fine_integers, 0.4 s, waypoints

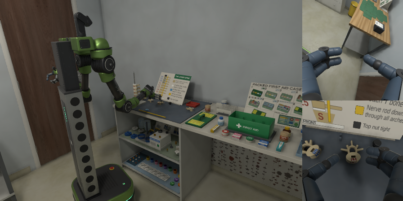R 693 68 877, 81 14 -57, 29 -94 18, 53, tips 0 -36 133, 12 34 134, -12 34 134. L -186 551 1129, -78 -22 -59, -45 85 28, 42, tips 0 30 130, 12 -28 130, -12 -29 131. Base. Camera -383 -1523 1507, 50 80 -32, 83 -55 -6
69300,6793,87744,27142,5463,14387,5260,0,-3556,13314,1151,3432,13374,-1152,3397,13383,-18562,55060,112908,6726,-20962,-451,4169,0,2992,12963,1152,-2847,13043,-1151,-2926,13093,0,0,0

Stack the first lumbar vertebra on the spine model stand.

72116,6854,82302,27104,5071,14386,5297,0,-3634,13381,1151,3429,13369,-1152,3420,13390,-18549,55048,112919,6727,-20968,-449,4227,0,2965,12959,1151,-2861,13003,-1151,-2931,13087,0,1,-2
